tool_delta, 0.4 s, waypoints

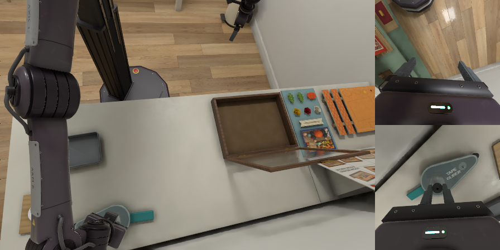R -125 704 -112, 0 100 0, -92 0 38, 25. L 379 728 785, 0 100 0, 31 0 95, 110. Base. Camera 777, 16 94 31, 98 -17 0

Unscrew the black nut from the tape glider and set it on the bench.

R500501498500500503475 L500500500500500500500 B500500500
